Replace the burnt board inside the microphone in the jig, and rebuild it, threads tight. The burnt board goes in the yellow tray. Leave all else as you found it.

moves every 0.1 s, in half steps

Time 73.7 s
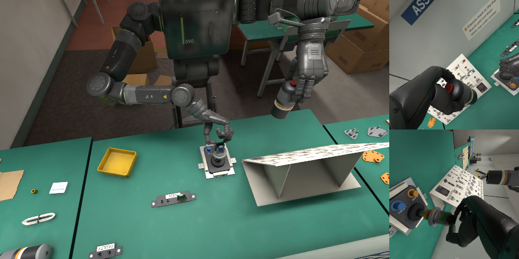C554 R521644339514567427598500519014t517526606i517566608m506544571r490540563l479539557e415615383 L571597356499600500500500600050t517487625i523421625m506423625r490457556l478458551e627566436

R497454503m500500497
R499450503r500501498l500501499 Lt500467492
R498452501
R499458503
R499470503
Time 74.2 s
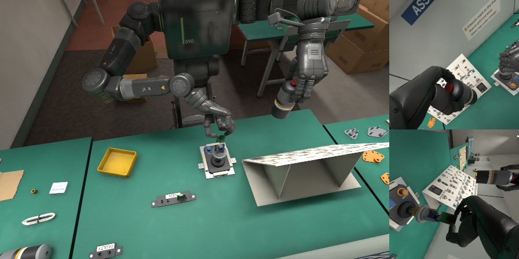C554 R521633339514567427598500519014t517526606i517566608m506544568r490541560l479541555e415609381 L571597356499600500500500600050t516487625i523422625m506423625r490457556l478458551e627566436

R499484503
hold
hold
R480496502504506499500
R456496501508510498500
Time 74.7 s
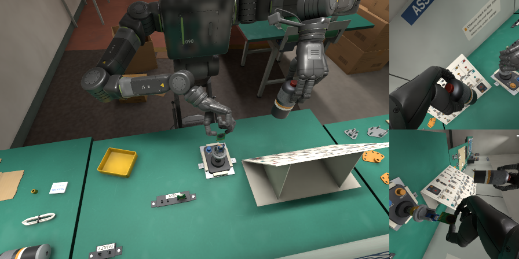C554 R520631340513568428598499518014t517526606i517566608m506544568r490541560l479541555e414608381 L571597356499600500500500600050t516487625i523422625m506423625r490457556l478458551e627566436

R429498502515518493500
R408500502520524491500
R396500502525526492500
R389498502525528492500e423476548 Lt500467492
R389500502527530491500
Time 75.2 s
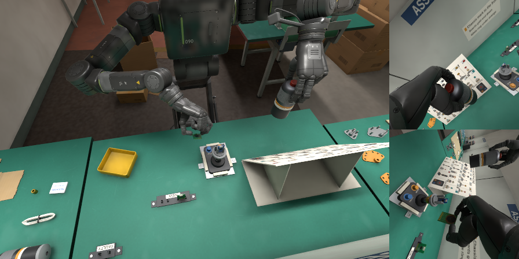C554 R497632340505579439600492497014t517526606i517566608m506544568r490541560l479541555e397606390 L571597356499600500500500600050t516487624i523422625m506423625r490457556l478458551e627565436

R387502501527530491500
R387508503527528491500
R387516503525530494500
R391526502525528494500
R393536501525528492500
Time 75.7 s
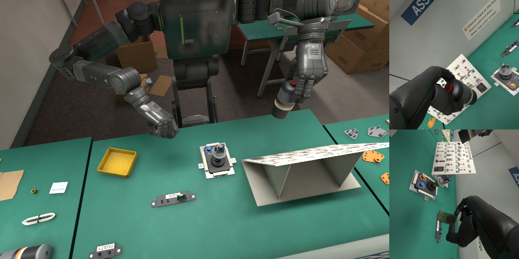C554 R468636340497591459594489469014t517526606i517566608m506544568r490541560l479541555e380601406 L571597356499600500500500600050t515487624i523422625m506423625r490457556l478458551e627565436

R397544500525528492500
R399552501523526493500
R401558500523526493500
R404560502522526495500
R404560502522524495500
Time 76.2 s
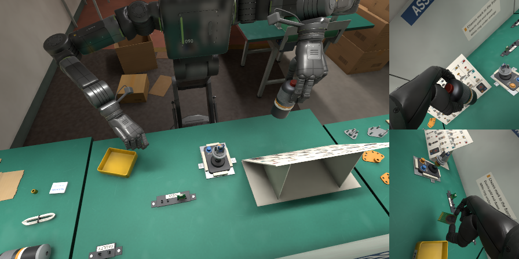C554 R442650341496598480583492445014t517526606i517566608m506544568r490541560l479541555e371597420 L571597356499600500500500600050t515487624i523422625m506423625r490457556l478458551e627565436

R404560502521524493500
R410556500521524493500
R418552501519522494500
R437540501513516496500
R456526501510512497500t499501500i501496498
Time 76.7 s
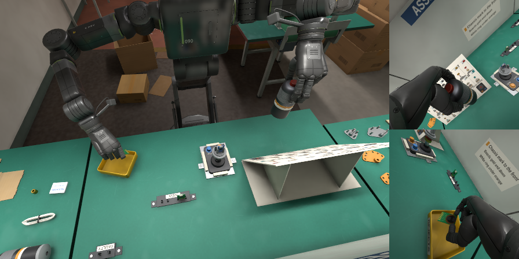C554 R420664341500600497571498430014t517526606i517566608m506544568r490541560l479541555e369596425 L571597356499600500500500600050t514487624i523422625m506423625r490457556l478458551e627565436

R477512501
hold
hold
hold
hold
hold
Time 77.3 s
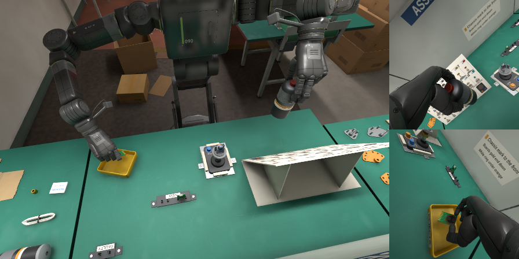C554 R417666341500600499569499428014t517526607i518566608m506544568r490541560l479541555e369596425 L571597356499600500500500600050t514487624i523422625m506423625r490457556l478458551e627565436

R504498501
hold
hold
hold
R503514501502500499500
R503530501
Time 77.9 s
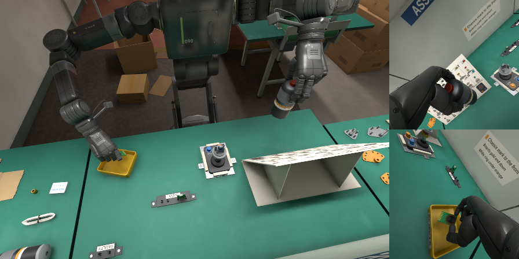C554 R417667341500600499569499428014t517526607i518566608m506544568r490541560l479541555e369597425 L571597356499600500500500600050t514487624i523422625m506423625r490457556l478458551e627565436

R503542503
R501542502e505510490
R501534502
R500522500
R497514499
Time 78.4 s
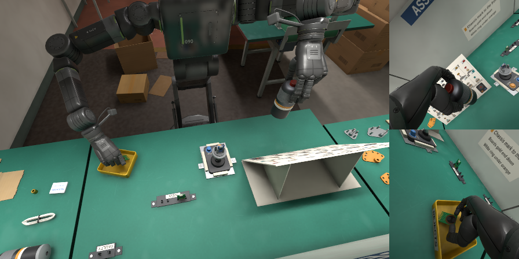C554 R417677341500600500569500428014t517526607i518566608m506544568r490541560l479541555e370600423 L571597356499600500500500600050t514487624i523422625m506423625r490457556l478458551e627566436

R495512497
R494510496
R496510495
R496510495
R497512497
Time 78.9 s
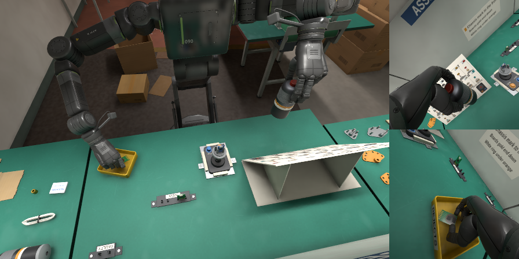C554 R416680340500600500569500428014t517526607i518566608m506544568r490541560l479541555e371602422 L571597356499600500500500600050t514487624i523422625m506423625r490457556l478458551e627566436

R495512497 Li499517497
R495510497i500498500
Rt500500499i500499500
R501500502t500499500i500501500
Rt500498500i500502500
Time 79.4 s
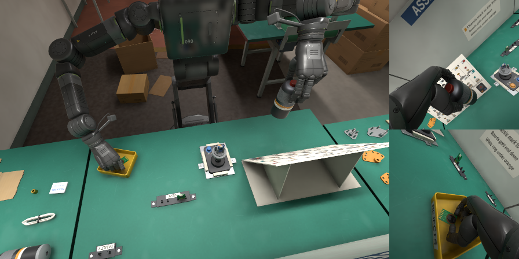C554 R415683339500600500569500428014t517525607i518566608m506544568r490541560l479541555e372603421 L571597356499600500500500600050t514487624i524422625m506423625r490457556l478458551e627566435

Rt500498500
Rt500497500i500504500m500500502r500500501l500500501
Rt500499500i499503500m500500504r500499503l500499502
Rm500500505r500499504l500498503
R500494500r500499503l500499503
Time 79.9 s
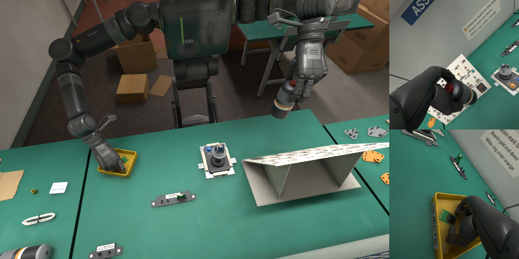C554 R415683339500600500569500428019t517523607i517570608m506544572r490540563l479539557e372603421 L571597356499600500500500600050t514487624i524422625m506423625r490457556l478458551e627566435

R500480500t500500499m500500502r500500502
R501460502m500500501r500500502 Lt503467492
R503440501m500500501l500500501
R506430498
R520426491500506500500
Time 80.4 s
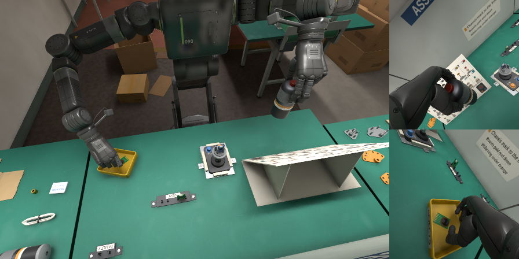C554 R415672339500600500569500428019t517523606i517570608m506544574r491540566l478539559e370599423 L571597356499600500500500600050t515487624i524422625m506423625r490457556l478458551e627566435

R538428481498512501500
R565442466497518499500
R585458456495524497500
R595468450494528496500
R599472447492530496500e540522436
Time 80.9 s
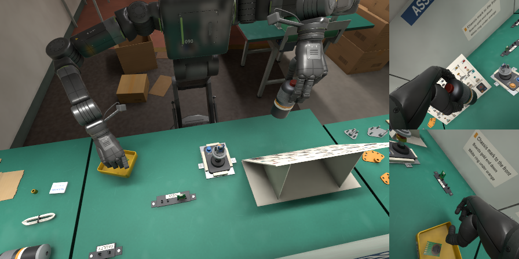C554 R432659330502600497556497417019t517523606i517570608m506544574r490540566l478539559e374601415 L571597356499600500500500600050t515487624i524422625m506423625r490457556l478458551e627566435

R599476447493530498500
R599482449493530498500
R599490449493530498500
R600496447492530496500t500503500i500497500
R599502447492530496500t501505500i501495500
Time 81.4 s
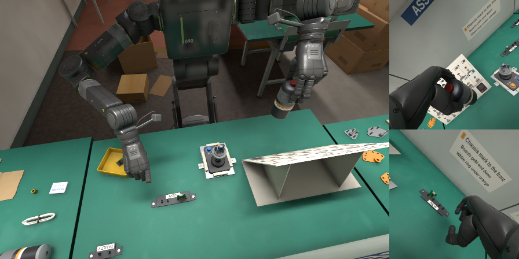C554 R458656316502600491532491406018t517523606i517570608m506544574r490540566l478539559e391609397 L571597356499600500500500600050t515487624i524422625m506423625r490457556l478458551e627565436

R597506450493530498500i501495500
R597510450491530499500i500496500
R593514451491528499500t500502500e605524447
R572532464493522498500e586522466
R543546478496514499500t499500500i500499499
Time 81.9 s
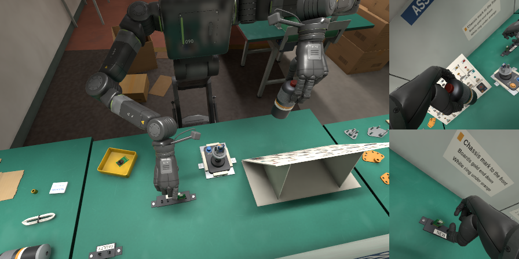C554 R482660303502599485508485402010t518529606i517564608m506544574r490540566l478539559e416616384 L571598356499600500500500600050t515487624i524422625m506423625r490457556l478458551e627565436

R517550493t500501499i501496498m500500499r500500499l501500499
R502542499499502498500t500501500i500499500m500500501r499500500l501500500 Lt504467492
R496524501i500498500m500500501
Rt500501501i499501501m500500501r500500501
Ri500501500
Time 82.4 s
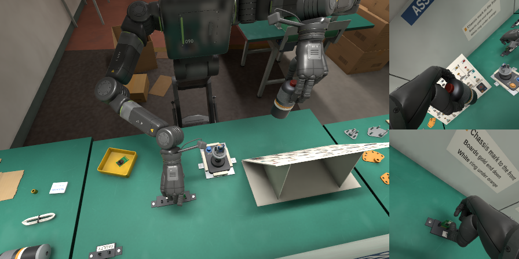C554 R484669302502599484505484401008t517530606i518563608m506543574r490540566l479539559e420621384 L571597356499600500500500600050t516487624i524422625m506423625r490457556l478458551e627565436

hold
R499498503
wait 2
R497498503 Lt501467492
R494498502
hold
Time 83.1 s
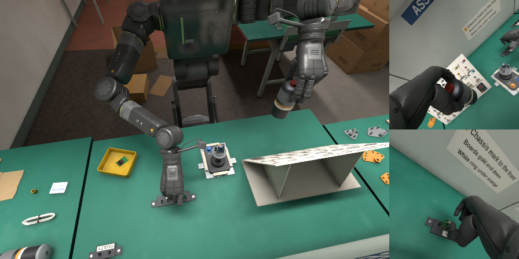C554 R484669302502599484505484401008t517530607i518564608m506543575r490540566l479539559e420621384 L571597356499600500500500600050t516487624i524422625m506423625r490457556l478458551e627565436

hold
R499498503
hold
R501504502
R500514500499502503500
R500522500
R501522502
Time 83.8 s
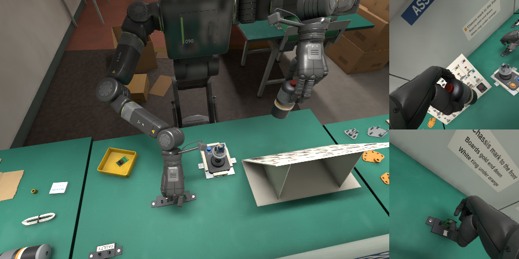C554 R484672302500599484505484401008t517530607i518564608m506543575r490540566l479539559e421622384 L571597356499600500500500600050t516487624i524422625m506423625r490457556l478458551e627565436

R499514503
R499506503
hold
hold
Rt500505500i500495500
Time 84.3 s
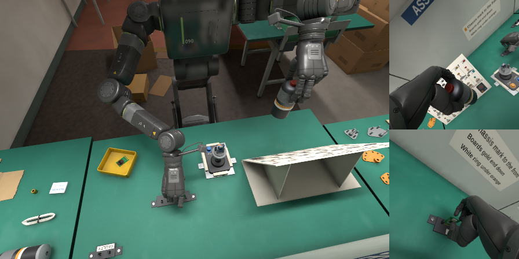C554 R484674302500599484505484401008t517530607i518564608m506543575r490540566l479539559e421623385 L571597356499600500500500600050t516487624i524422625m506423625r490457556l478458551e627565436

hold
hold
Ri500495500
Ri500495500
Rt500501500i500495500 Lt500467492
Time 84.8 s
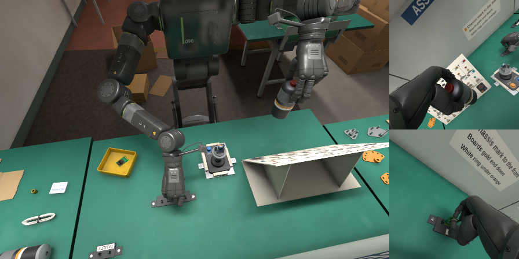C554 R484674302500599484505484401000t517536607i519556608m506543574r490540566l479539559e421623385 L571597356499600500500500600050t516487624i524422625m506423625r490457556l478458551e627565436

Rt500502500i501495500
Rt500503500
Rt500499499i500499499
Rt502511492i502489492m500500498r500500498l500500499
Rt504523483i505479482m500500497r500500497l500500497
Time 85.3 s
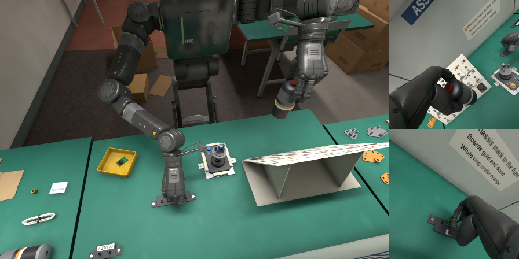C554 R484674302500599484505484401000t517537605i520552607m506543573r490540565l479539559e421623385 L571597356499600500500500600050t514487624i524422625m506423625r490457556l478458551e627565436

Rt505529476i507475476m500500497
R499494503t505527479i506476478m500500497r500500497
R499488503t505528479i506474477m500500497r500500497l501501498 Lt503467493
R498478501m500500497l501501498
R498470501i507474476m500500497r500500497l501501498
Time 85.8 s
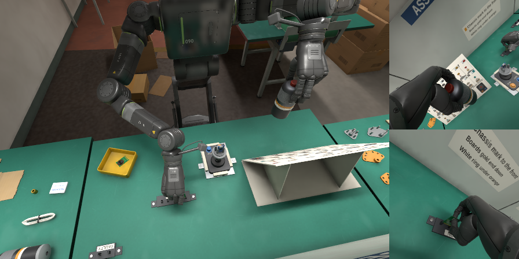C554 R484672302501599484505483401000t517540605i519553607m506543569r490540561l479540555e421622385 L571597356499600500500500600050t514487624i524422625m506423625r490457556l478458551e627565436

R498468501m500500497r500500497l500500498
R499470503
R499478503i507473475m500500497r500501497l500500498
R499488503
hold
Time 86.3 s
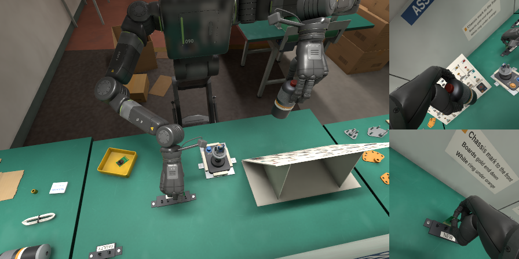C554 R484667302500599484505484401000t517540605i519553607m506544564r491541557l479540552e420620384 L571597356499600500500500600050t514487624i524422625m506423625r490457556l478458551e627565436

Rm500501498r499501499l500501499
hold
R499496503
R503482510r500502499l500501499e494488496 Lt504467492
R508462518
R514438531
R520420542
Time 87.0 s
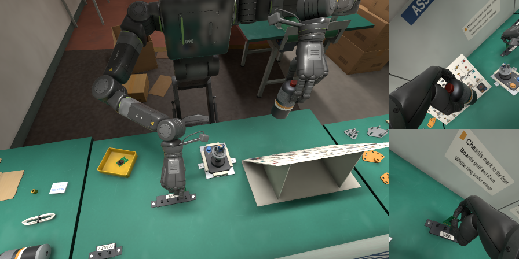C554 R486660305500599483505483402000t517540605i519553607m506545563r490543556l478542551e418618383 L571597356499600500500500600050t516487624i524422625m506423625r490457556l478458551e627566436

R527408550501498497500
R535406556
R546416563e517470482
R559428567
R573446569501498502500
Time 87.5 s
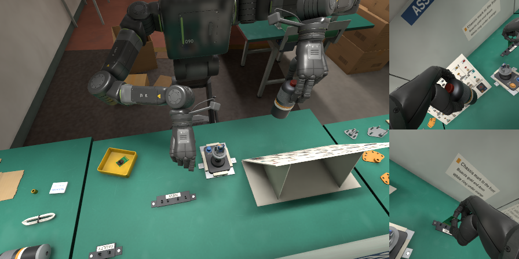C554 R496639320502599483505483402000t517540605i519553607m506545563r490543556l478542551e421611380 L571597356499600500500500600050t516487624i524422625m506423625r490457556l478458551e627565436

R580462571
R584474572
R583482568e573494485
R571496557
R550510543
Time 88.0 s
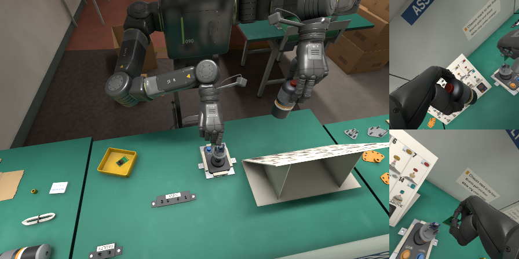C554 R517633337501599483506483402000t517540605i519553607m506545563r490543556l478542551e438610376 L571597356499600500500500600050t516487624i524422625m506423625r490457556l478458551e627565436

R525526526502498499500
R507528510 Lt501467492m501516495
R496520501
hold
hold
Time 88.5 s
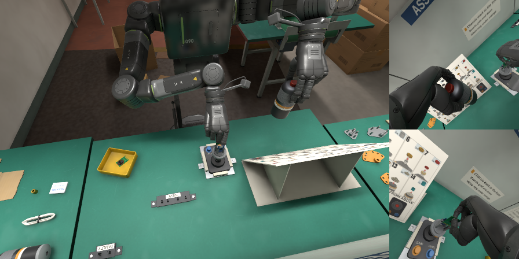C554 R520638340501599484507484401000t517540605i519553607m506545563r490543556l478542551e440613377 L571597356499600500500500600050t515487624i524422625m507423625r490457556l478458551e627565435

hold
R499502503498502501500
R499506503
R499508503
R499508503499500498500
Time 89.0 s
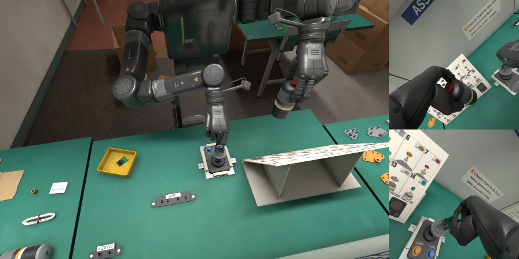C554 R520639340501599483506483402000t517540605i519553607m506545563r490543556l478542551e441614377 L571597356499600500500500600050t515487624i524422625m507423625r490457556l478458551e627565436

R499508503
R497506503
R496504501
hold
R498498501
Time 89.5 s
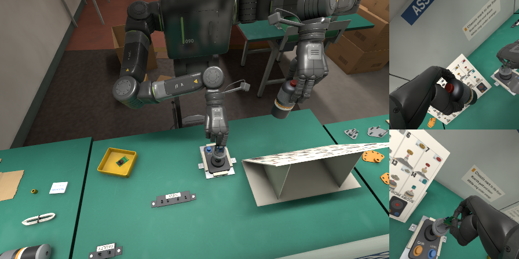C554 R520641340502599483506483402000t517540605i519553607m506545563r490543556l478542551e440615378 L571597356499600500500500600050t515487624i524422625m507423625r490457556l478458551e627565436

hold
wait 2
R497504503t507526480i508473474
R497512503
R498516501
R498514501t505521485i506478481
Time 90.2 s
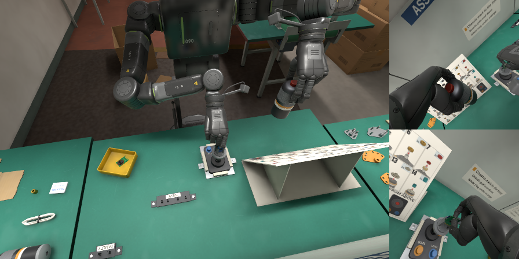C554 R520644340502599483506483402000t517540605i519553607m506545563r490543556l478542551e440616378 L571597356499600500500500600050t515487624i524422625m507423625r490457556l478458551e627565436

R499508503t501508496i502491495
Rt499500500i500500501
Rt500499500i500501500
Rt500499499i500502499
Rt501498499i500502499
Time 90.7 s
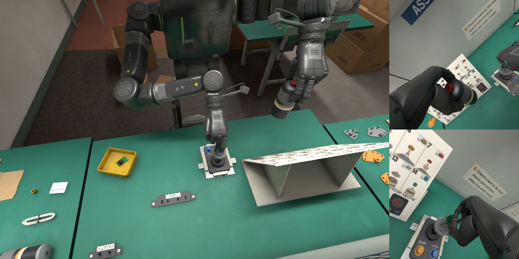C554 R520645340502599483506483402000t517537605i519555608m506545563r490543556l478542551e440617378 L571597356499600500500500600050t515487624i524422625m507423625r490457556l478458551e627565436

Rt500495499i499506499m500500502r500499501l500499501 Lt503467492m499516495
Rt500494501i499507500m500499506r500499502
Rt500496501i499505500m500498507r500498506l501498505
Rt501500501m500499507r500499504l500499503
Rm500500505l501499506
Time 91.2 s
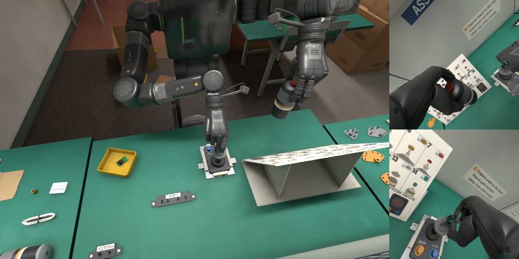C554 R520645340502599483506483402005t518532606i518562608m507543571r490541561l478540555e440617378 L571597356499600500500500600050t516487624i524422625m506423625r490457556l478458551e627565436

R497488505r500498503
R495480510m500500502r500498503l501499504
R494482514m500501502r500499503l500500502
R495490516r500500502l500500501
R496502514e499498498
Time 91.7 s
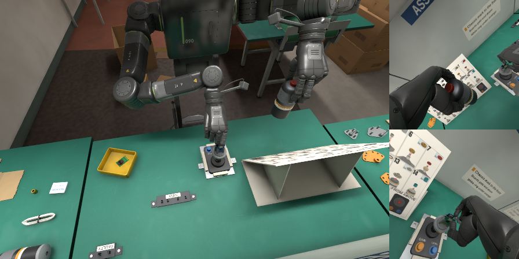C554 R520642343502599483506483402005t518533606i518562608m507544574r490539564l479539559e440616378 L571597356499600500500500600050t516487624i524422625m506423625r490457556l478458551e627565436

R498510507r500501502
R497514503
R498512501
R497508503 Lt501467492
hold
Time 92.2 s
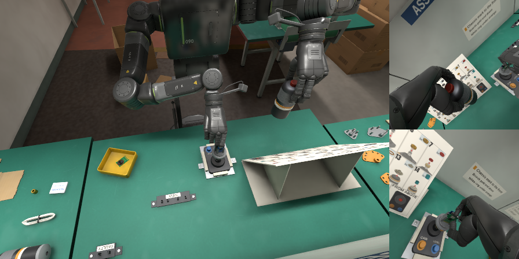C554 R520645343502599483506483402005t518533606i518562607m507544574r490540566l479539559e439617378 L571597356499600500500500600050t516487624i524422625m506423625r490457556l478458551e627565436

hold
hold
R498482501i500499501
R496464501500498500500t499496501i499503501
R485454505497488503500t499491501i499509500
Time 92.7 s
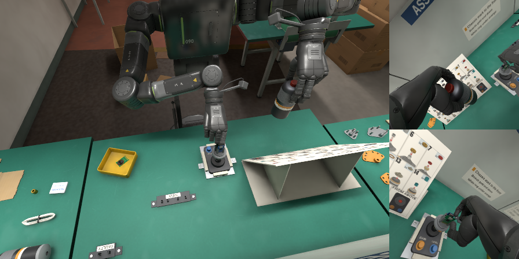C554 R519641343502599483507483402007t518531606i518563608m507544574r490540566l479539559e439616378 L571597356499600500500500600050t516487624i524422625m506423625r490457556l478458551e627565436

R468456506494476508500t499487501i499513499
R452468509493464511500i499510499
R440484511492454513500t499494500e409476512 L494496502
R435494513490450516500t499498499e395474521 L485498499499492498500
R435496513490448516500 L473500494499482498500
